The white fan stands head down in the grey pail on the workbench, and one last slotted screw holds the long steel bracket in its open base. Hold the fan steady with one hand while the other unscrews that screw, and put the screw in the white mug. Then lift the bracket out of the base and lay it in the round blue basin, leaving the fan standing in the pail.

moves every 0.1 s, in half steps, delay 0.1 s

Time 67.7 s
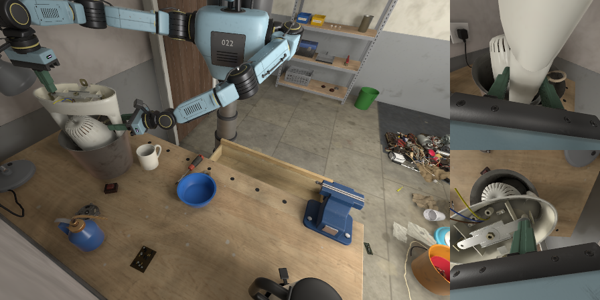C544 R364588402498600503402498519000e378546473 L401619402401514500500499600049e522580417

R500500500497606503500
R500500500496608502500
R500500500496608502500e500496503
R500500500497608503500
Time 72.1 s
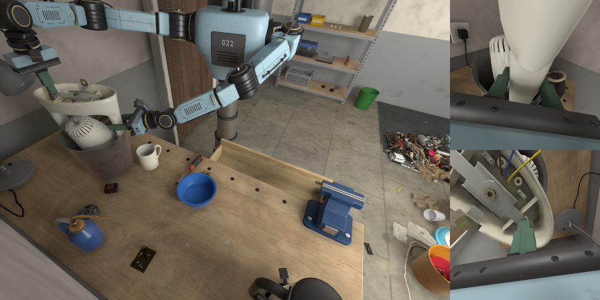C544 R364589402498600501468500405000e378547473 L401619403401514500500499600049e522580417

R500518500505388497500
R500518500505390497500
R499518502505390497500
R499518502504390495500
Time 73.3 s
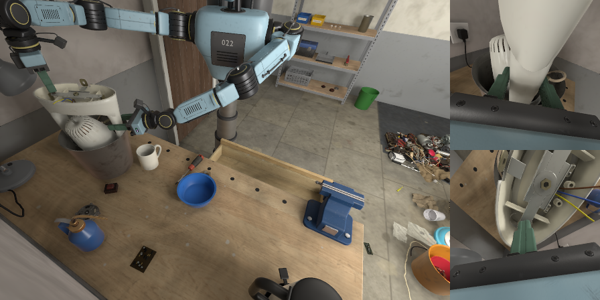C544 R364588402499600502545503411000e378547472 L401619402401514501500499600049e522580417

R500498500497608503500
R500500500497610503500
R500500500497610503500
R500502500497608503500e500498503
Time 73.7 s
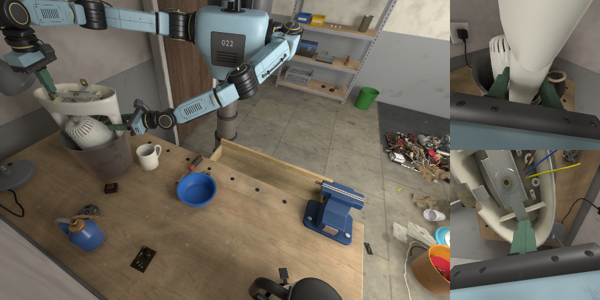C544 R364588402498600502467502406000e378547472 L401619402401514501500499600049e522580417

R500502500497608503500
R500500500497610503500
R500500500497608503500
R500500500497608503500e502492501
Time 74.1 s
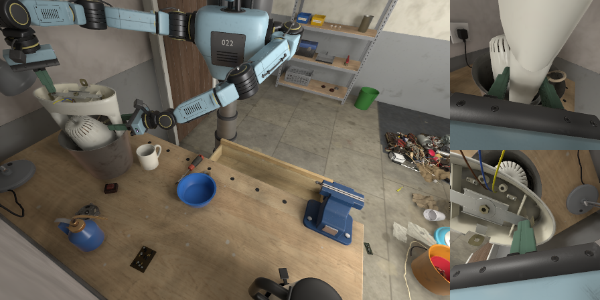C544 R364588402498600503409500458000e378547472 L401619402401514501500499600049e522580417

R499500502497602503500
R500500500496564502500
R500500500499524502500
R499500502500504500500
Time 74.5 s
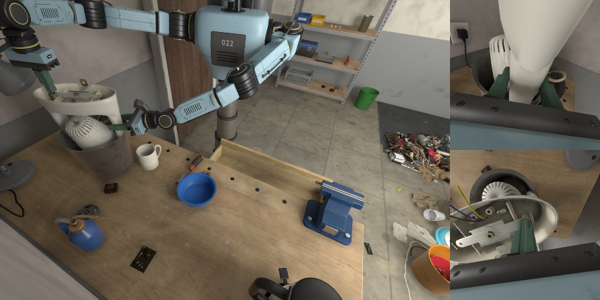C544 R364588402498600502401498515000e378546472 L401619403401514501500499600049e522580417

hold
R500500500500506500516
R500500500499544502500
R500502500497584503500
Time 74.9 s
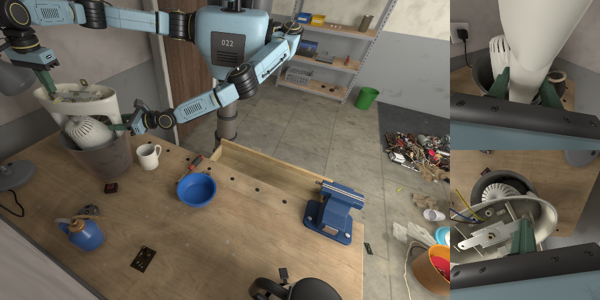C544 R364588402498600503402498521008e378546472 L401619403401514501500499600049e522580417

R500502500497604503500
R500500500496608502500e500496497
R500500500496610502500
R499500502497608503500
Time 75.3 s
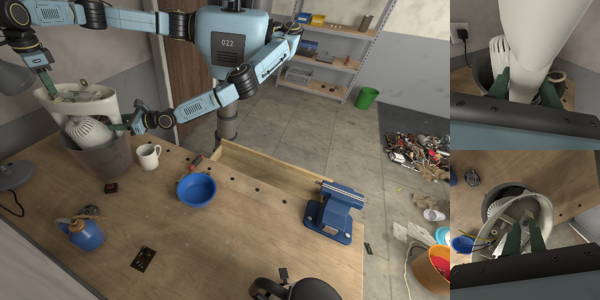C544 R364588402498600502453497588016e378546472 L401619403401514501500499600049e522580417

R499500502497608503500
R498500499497608503500e502496501
R500502500497608503500
R500500500497608503500
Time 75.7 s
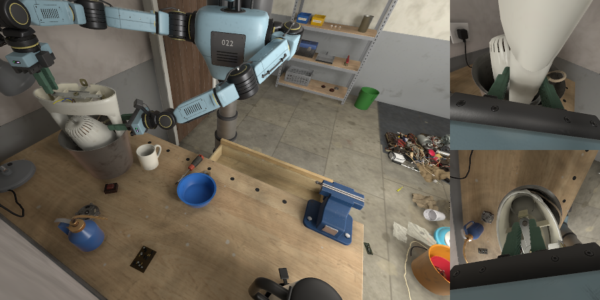C544 R364588402499600503520497598016e379546472 L401619403401514501500499600049e522580417

R500500500497608503500e500498503
R500500500497610503500
R500500500497608503500
R500502500497602503500e500498503
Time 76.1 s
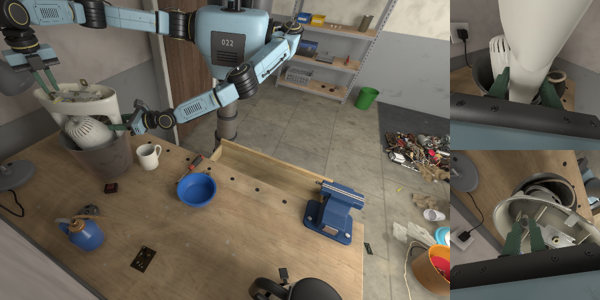C544 R364588402499600503585499553016e379546472 L401619403401514501500499600049e522580418

R498500499497564503500
R500498500499524502500
R500500500
hold
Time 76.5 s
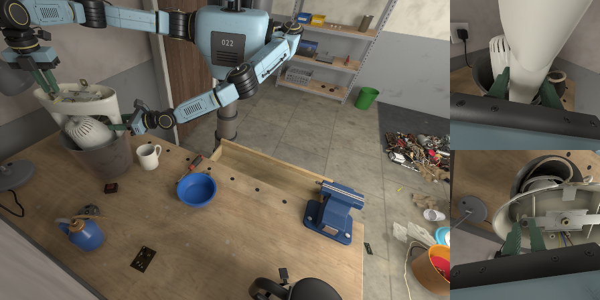C544 R364588402499600503599501517016e379545472 L401619403401514501500499600049e522580418

R500502500500500500484
R500504500
R499506502
R499512502
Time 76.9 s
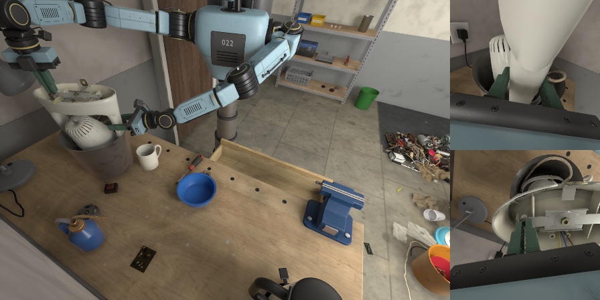C544 R364588402499600503599501517000e379546473 L401619403401514501500499600049e522580418

R500518500500492500500
R500516500501454498500
R500518500503414497500
R500518500504396495500e499504502
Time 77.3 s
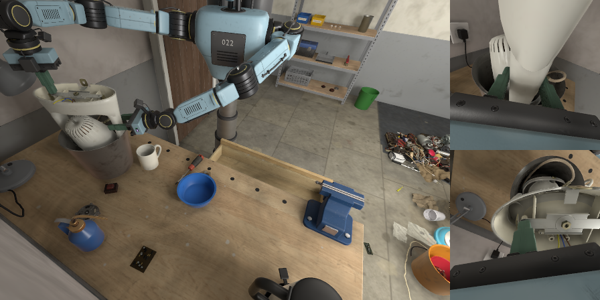C544 R364589402498600502592501538000e378546473 L401619403401514500500499600049e522580418

R500518500505390497500e500502500
R500518500505390497500e500504500
R500518500505390497500e500504500
R500518500505388497500
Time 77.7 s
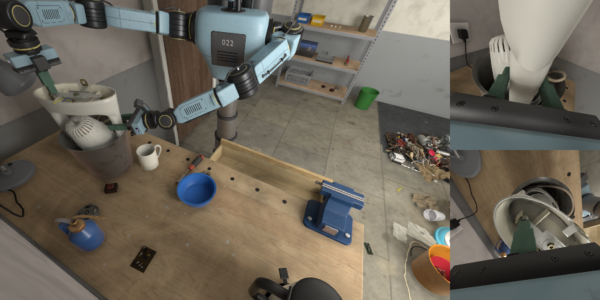C544 R364589402498600502538499593000e378546473 L401619403401514500500499600049e522580418

R500518500504390495500
R500518500505388494500
R500518500505390497500
R500518500505390497500e499506502
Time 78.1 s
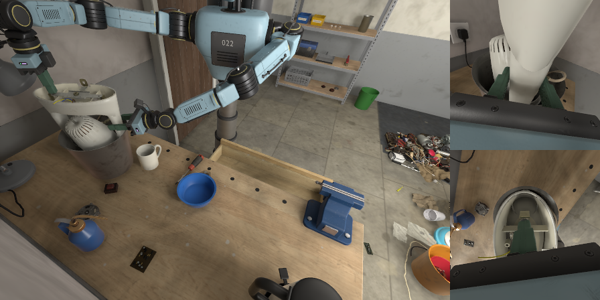C544 R364589402498600502460498591000e378547473 L401619403401514500500499600049e522580417

R500518500505388497500e499502502
R500518500505390497500e499504502
R500518500504390495500e499504502
R500518500505390494500
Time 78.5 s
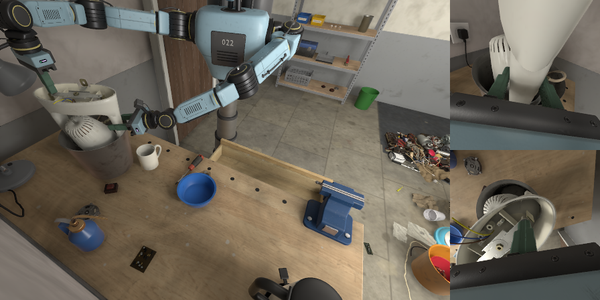C544 R364589402497600502406497534000e378547473 L401619403401514500500499600049e522580418

R500518500505390497500
R500518500505390497500
R500518500505390497500
R500518500505390497500e499504502
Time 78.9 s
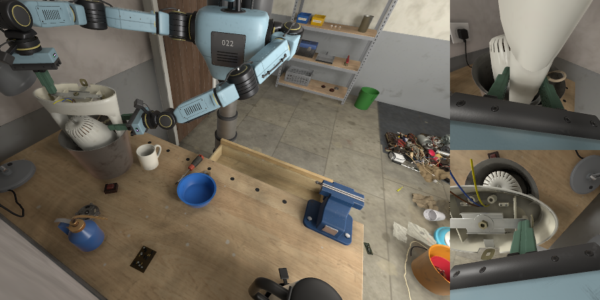C544 R364589402498600502410499456000e378548473 L401619403401514500500499600049e522580417

R500518500505390497500e499504504
R502518501504388495500e497506503
R502518501504388495500e497508503
R502518501505390497500e499506502
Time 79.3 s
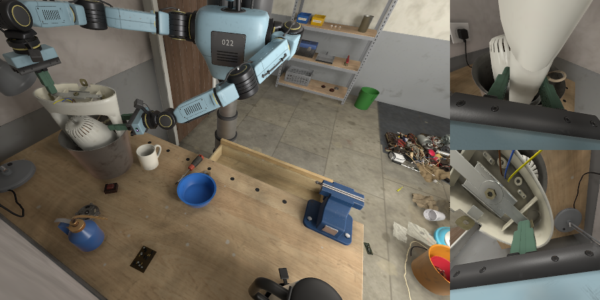C544 R364589402498600501469500405000e378547473 L401619403401514500500499600049e522580418

R502518501505390497500e500504500
R500518500505388497500e500504500
R500518500505388497500e498508499
R499518502505390497500e498506499
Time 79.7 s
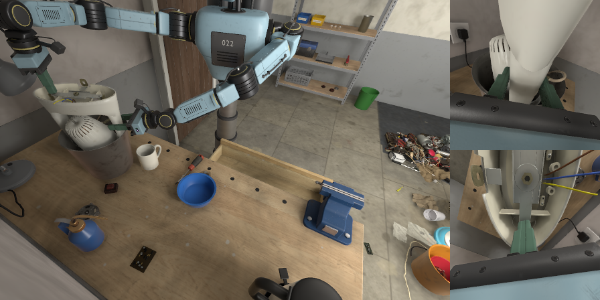C544 R364589402498600501547502412000e378547473 L401619403401514500500499600049e522580418

R499516502505398497500e499506502
R500506500504434498500e501500498
R500496500503482497500
R500492500500538500500
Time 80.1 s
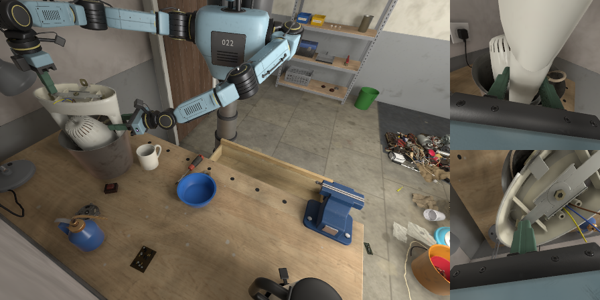C544 R364589402498600502588503452000e378547472 L401619403401514500500499600049e522580417

R500492500496584502500
R500498500497604503500
R497500500497608503500
R498500499497608503500e501492498
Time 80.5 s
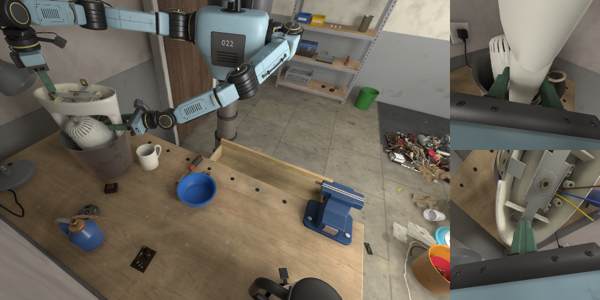C544 R364588402499600502545503411000e378547472 L401619403401514501500499600049e522580417

R500500500497608503500
R500500500496610502500
R500502500496608502500
R499500502497608503500
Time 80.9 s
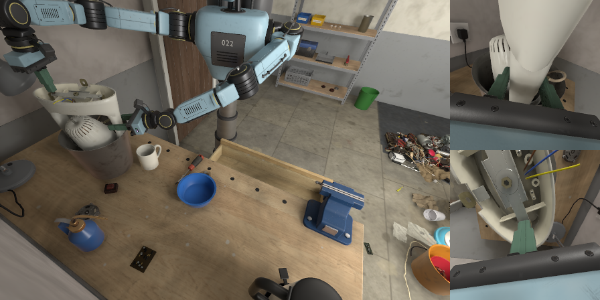C544 R364588402499600502467501406000e378547473 L401619403401514501500499600049e522580417

R500500500497608503500e500496500
R500500500497608503500
R500500500497610503500
R499502502497610503500
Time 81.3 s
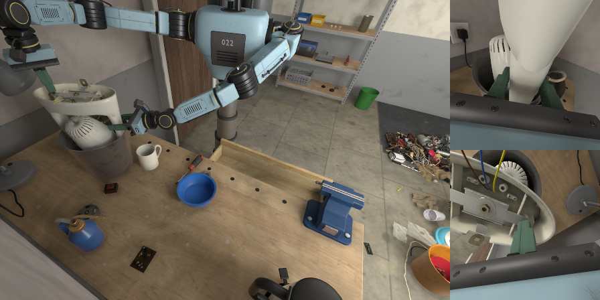C544 R364588402498600502409499458000e378547472 L401619403401514501500499600049e522580418

R500500500497602503500e502494501
R500500500499564502500
hold
hold
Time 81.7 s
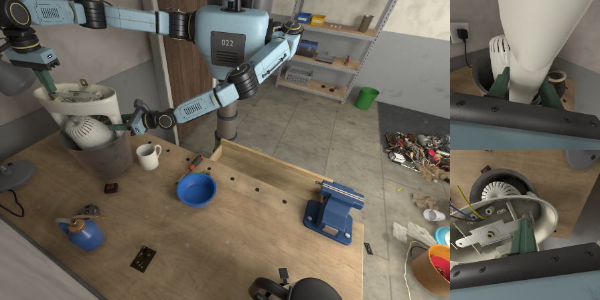C544 R364588402498600503401498515000e379546472 L401619403401514501500499600049e522580418

R499500502500500500500
hold
R498500499500508500516
R498500499499544502500
R500502500497584503500
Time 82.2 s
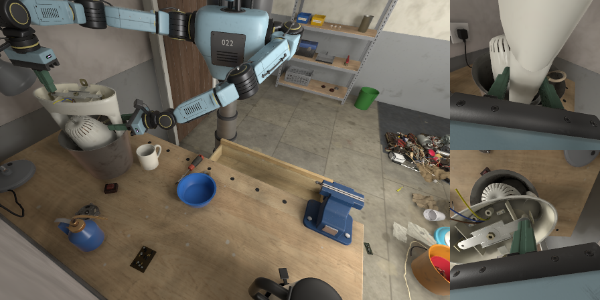C544 R364588402498600503404497529012e379546472 L401619403401514501500499600049e522580418

R500502500496604502500
R500502500496608502500e500496500
R499500502497610503500
R500500500497610503500
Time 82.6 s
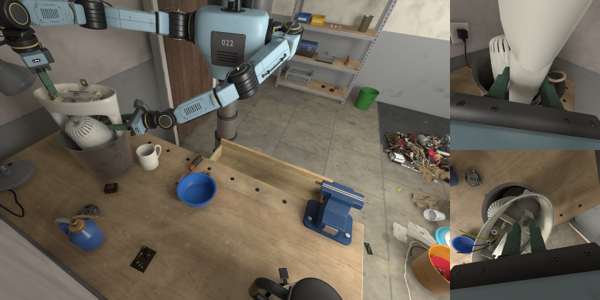C544 R364588402498600503444497583016e379546472 L401619403401514501500499600049e522580417

R500500500497608503500
R500500500497608503500e502494501
R500500500497608503500
R500500500497610503500
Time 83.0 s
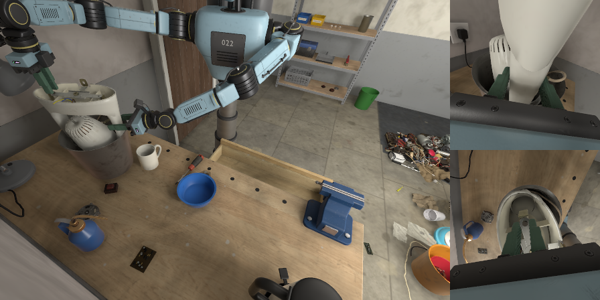C544 R364588402499600503521497598016e379545472 L401619403401514501500499600049e522580417

R500500500497608503500
R500500500497608503500
R500500500496608505500e499496504
R499502502497602503500
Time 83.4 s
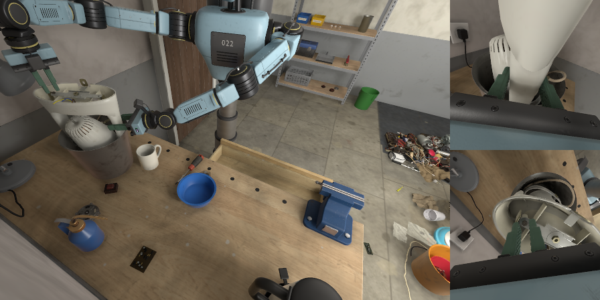C544 R364588402499600503585499553016e379546472 L401619403401514501500499600049e522580417

R500500500499564502500
R500502500500524500500
hold
hold
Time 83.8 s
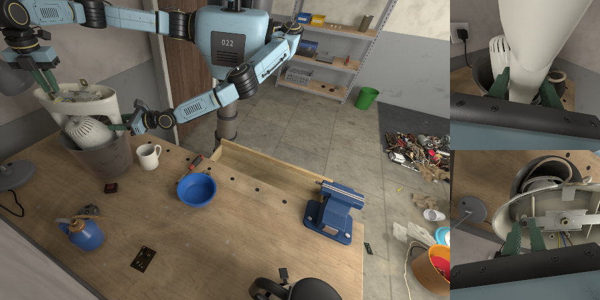C544 R364588402499600503599500517016e379546472 L401619403401514501500499600049e522580418

R499502502500498500484
R497506500
R498514499
R500518500500494500500
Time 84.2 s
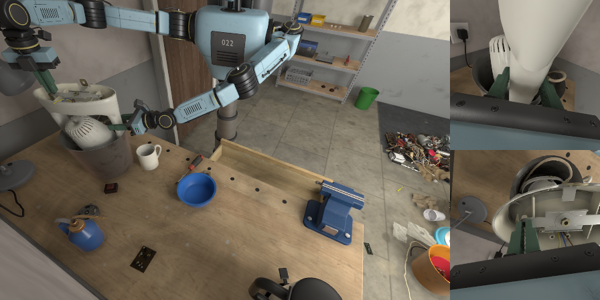C544 R364589402499600503598500518000e379546472 L401619403401514501500499600049e522580418

R502516501501456498500
R500518500503416497500e499502504
R500518500504394495500
R500518500505390497500
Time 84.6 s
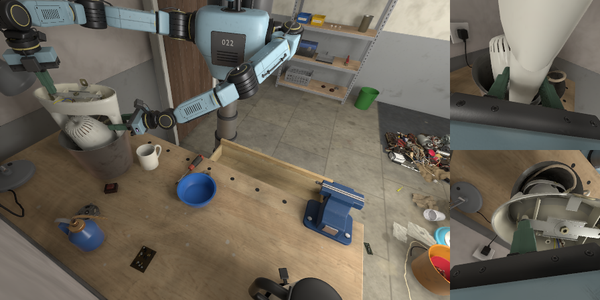C544 R364589402499600502584500555000e378546473 L401619403401514500500499600049e522580418

R500518500505390497500
R500518500504390495500
R499518502504388495500e497504503
R499518502505388497500e499502504
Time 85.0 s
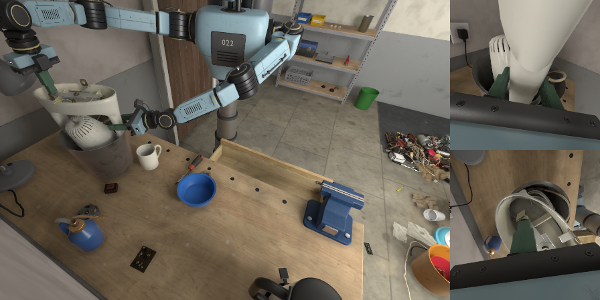C544 R364589402498600502519498598000e378546473 L401619403401514500500499600049e522580418

R499518502505390497500e499506502
R499518502505390497500e499506502
R499518502505390497500e499504502
R499518502505388497500e499506502
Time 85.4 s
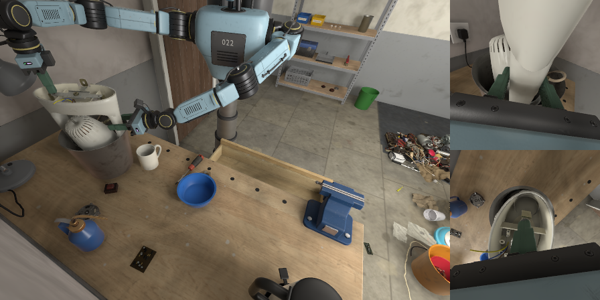C544 R364589402498600502442497582000e378546473 L401619403401514500500499600049e522580418

R500518500504390495500e499506502
R500518500504390495500
R500518500505390497500
R500518500505390497500
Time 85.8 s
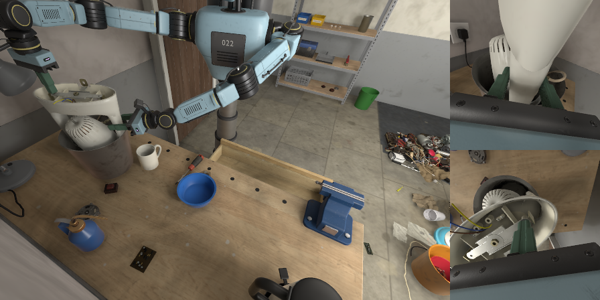C544 R364589402498600501401498515000e378547473 L401619403401514500500499600049e522580417

R500518500505388497500
R500518500505388497500e499502502
R500518500505390497500e499502502
R500518500504390495500e499502502
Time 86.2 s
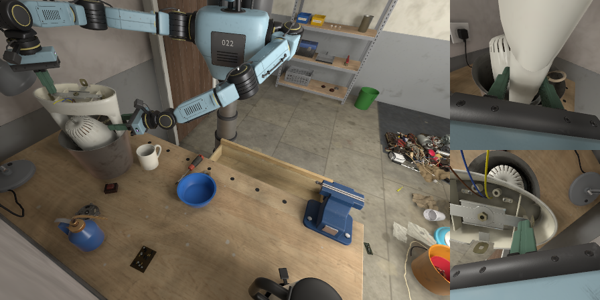C544 R364589402498600502420499439000e378547473 L401619403401514500500499600049e522580418

R500518500504388495500
R500518500505390497500
R500518500505390497500
R500518500505390497500
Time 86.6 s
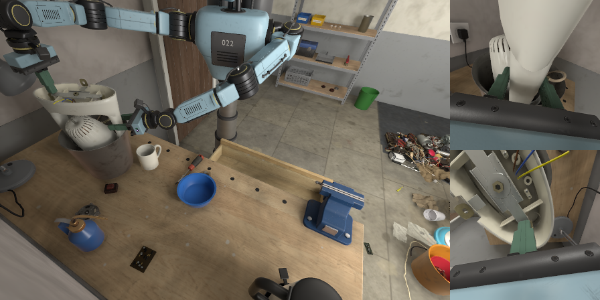C544 R364589402498600502489501401000e378547473 L401619403401514500500499600049e522580417

R500518500504390495500
R500518500504390495500e499502502
R502518501505388497500e499500502
R502516501505396497500e500502500
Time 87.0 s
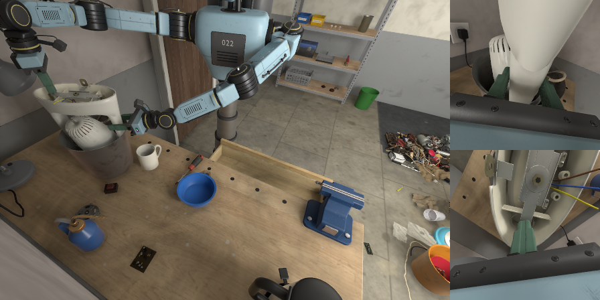C544 R364589402498600501563502422000e378547473 L401619403401514500500499600049e522580418

R502506501503434497500
R500496500501482498500
R500492500500538500500
R500492500499584502500
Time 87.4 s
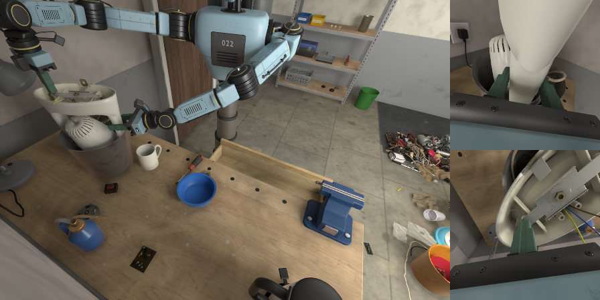C544 R364588402498600502585502448000e378547472 L401619403401514500500499600049e522580417

R500498500497604503500
R500500500497608503500e500496503
R500500500496610502500
R500500500496610502500
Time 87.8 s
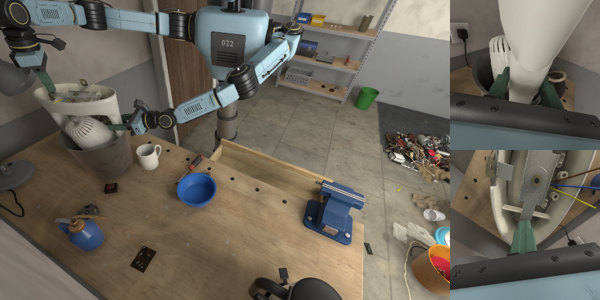C544 R364587402499600502516502401000e378547472 L401619403401514500500499600049e522580417

R499502502497608503500
R497500500497608503500e501492498
R498500499497608503500
R500500500497608503500
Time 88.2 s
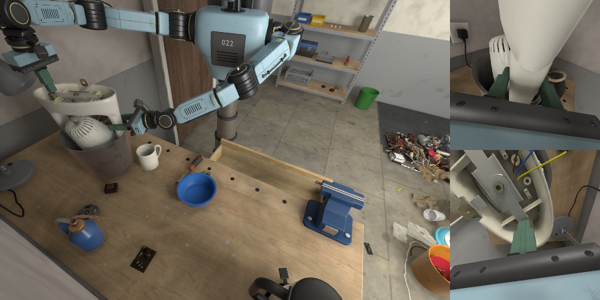C544 R364588402498600502449501414000e379546472 L401619403401514501500499600049e522580417

R500500500497608503500
R500500500497608503500
R500500500497610503500e501494498
R500502500497602503500
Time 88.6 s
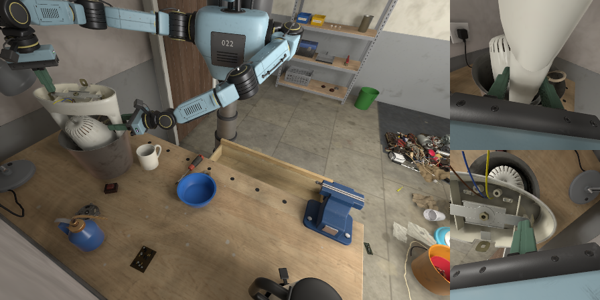C544 R364588402498600503403499477000e379546472 L401619403401514501500499600049e522580417

R500500500497564500500
hold
R499500502500504500500
hold
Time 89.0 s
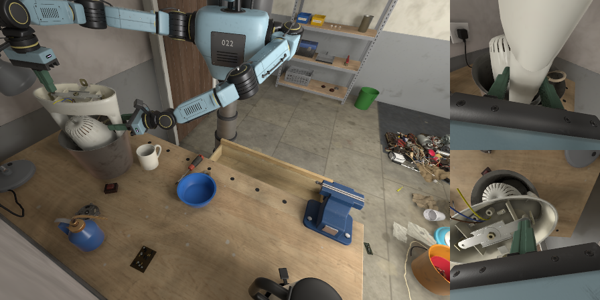C544 R364588402499600502401498516000e379546472 L401619403401514501500499600049e522580417

hold
R500500500499544502516
R500500500497588503500
R500502500497606503500
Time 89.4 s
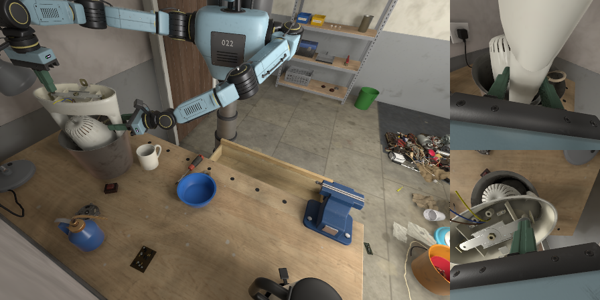C544 R364588402498600503407497537006e379546472 L401619403401514501500499600049e522580417

R500502500497608503500e501492498
R500500500497610503500
R498498499496610502500
R498502499496608502500
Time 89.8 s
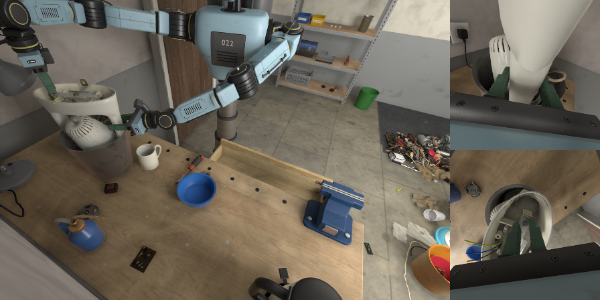C544 R364587402498600503461497592016e379546472 L401619403401514501500499600049e522580417

R499502502497608503500
R499500502497608503500e500494503
R500500500497610503500
R500500500497610503500
